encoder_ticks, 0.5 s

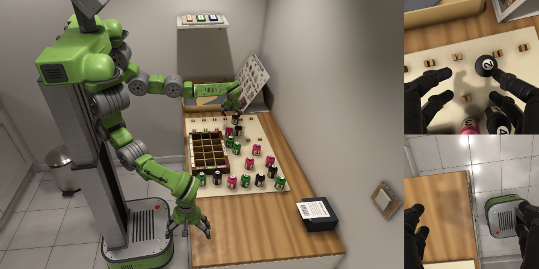R joints 55 -22 82 50 124 144 -102, 311 -525 133, 0 0 -100, -98 17 0, 126, tips 18 -74 147, 18 74 147, -18 74 147, -18 -74 147. L joints -9 29 43 21 120 108 -45, 669 216 109, 13 41 -90, 95 -32 -1, 54, tips 18 35 146, 18 -35 146, -18 -34 146, -18 35 146. Torso joints 793. Base. Camera 277 -1020 992, 13 76 -63, 99 -17 0
2675,1796,2987,2621,3454,3681,891,126,18,-74,147,18,74,147,-18,74,147,-18,-74,147,1950,2378,2541,2287,3415,3275,1534,54,18,35,146,18,-35,146,-18,-34,146,-18,35,146,793,0,0,2048

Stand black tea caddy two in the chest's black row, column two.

2676,1795,2987,2621,3455,3681,891,126,18,-74,147,18,74,147,-18,74,147,-18,-74,147,1993,2416,2475,2295,3480,3103,1433,54,18,35,147,18,-35,146,-18,-35,147,-18,35,146,793,0,0,2048
